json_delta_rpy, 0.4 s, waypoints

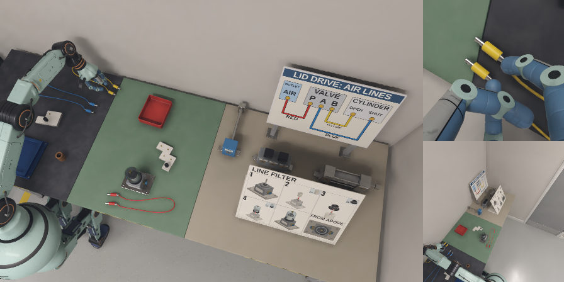R 639 -143 52, -2 -44 -90, 27 86 -43, 27, tips 0 29 103, 15 9 146, -15 9 146. Base. Camera -35 -881 1408, 37 11 -92, 27 -96 0

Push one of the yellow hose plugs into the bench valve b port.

{"arm": {"position": {"x": -2.0, "y": -12.1, "z": -49.8}, "rotation": {"roll": 0.0, "pitch": -0.1, "yaw": 0.0}, "grip": 0.18, "thumb": {"thumb_x": 0.0, "thumb_y": -0.1, "thumb_z": -0.3}, "index": {"index_x": 1.0, "index_y": 1.7, "index_z": 1.0}, "middle": {"middle_x": -0.6, "middle_y": -0.1, "middle_z": 0.5}}, "base": {"forward": -0.2, "left": 0.1, "turn_left": 0.0}}
